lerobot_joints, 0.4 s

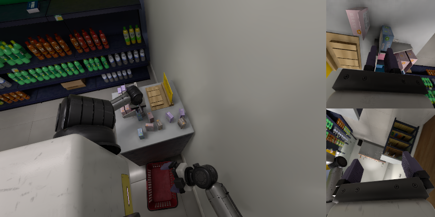R joints 58 12 -101 105 102 -68 64, 210 72 241, -71 19 -68, 18 -88 -44, 94. L joints -39 21 36 113 37 -88 -112, 138 524 131, 0 0 -100, -100 0 0, 22. Torso joints 622. Base. Head 74 60. Camera 178 64 895, 13 48 -87, 96 -27 0
{"right_j1.pos": 57.8, "right_j2.pos": 11.9, "right_j3.pos": -100.8, "right_j4.pos": 104.5, "right_j5.pos": 101.8, "right_j6.pos": -68.3, "right_j7.pos": 63.7, "right_grip.pos": 100, "left_j1.pos": -39.2, "left_j2.pos": 21.3, "left_j3.pos": 36.4, "left_j4.pos": 113.0, "left_j5.pos": 37.0, "left_j6.pos": -88.2, "left_j7.pos": -111.6, "left_grip.pos": 23, "t1.pos": 622.4, "forward.pos": 0.0, "left.pos": 0.0, "turn_left.pos": 0.0, "pan.pos": 74.5, "tilt.pos": 60.3}

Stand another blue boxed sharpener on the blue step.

{"right_j1.pos": 57.8, "right_j2.pos": 11.9, "right_j3.pos": -100.8, "right_j4.pos": 104.5, "right_j5.pos": 101.9, "right_j6.pos": -68.3, "right_j7.pos": 63.8, "right_grip.pos": 100, "left_j1.pos": -37.4, "left_j2.pos": 20.2, "left_j3.pos": 34.0, "left_j4.pos": 107.6, "left_j5.pos": 34.6, "left_j6.pos": -83.8, "left_j7.pos": -113.7, "left_grip.pos": 20, "t1.pos": 622.1, "forward.pos": -0.1, "left.pos": 0.0, "turn_left.pos": 0.0, "pan.pos": 74.4, "tilt.pos": 60.3}
